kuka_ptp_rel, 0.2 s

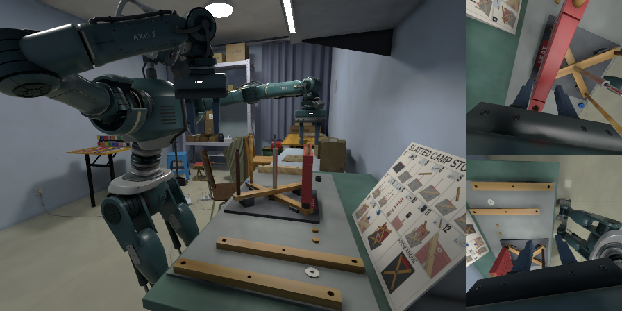R joints 115 68 -93 111 116 -100 -56, 377 -281 336, -6 18 -98, -97 -24 1, 43. L joints 101 17 -102 50 -74 89 -51, 612 144 250, 0 -6 -100, -99 -11 1, 43. Torso joints 425. Base. Camera 607 -764 375, -31 93 -19, 95 31 -3

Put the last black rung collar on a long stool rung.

R: PTP_REL {A1 0.02, A2 0.03, A3 0.01, A4 0.05, A5 0.01, A6 -0.01, A7 0.03}
L: PTP_REL {A1 0.88, A2 4.11, A3 1.08, A4 1.28, A5 1.16, A6 -0.78, A7 4.64}
L: GRIP(48.0)
